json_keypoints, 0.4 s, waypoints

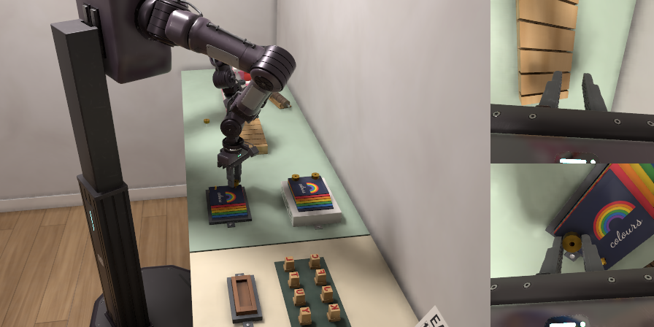R 247 -246 51, 0 0 -100, -96 -28 0, 25. L 496 -14 125, 52 -7 -85, 76 -41 50, 28. Base. Camera -513 -1357 913, 51 70 -51, 80 -59 -2
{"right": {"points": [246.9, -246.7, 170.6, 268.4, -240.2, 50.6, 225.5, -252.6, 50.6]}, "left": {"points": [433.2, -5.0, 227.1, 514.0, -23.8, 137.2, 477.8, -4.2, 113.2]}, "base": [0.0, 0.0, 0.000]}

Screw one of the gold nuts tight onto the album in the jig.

{"right": {"points": [247.4, -245.9, 165.7, 257.2, -245.5, 45.7, 237.3, -247.3, 45.7]}, "left": {"points": [433.4, -4.7, 227.1, 514.1, -23.6, 137.1, 477.9, -4.0, 113.1]}, "base": [-0.1, 0.1, 0.000]}
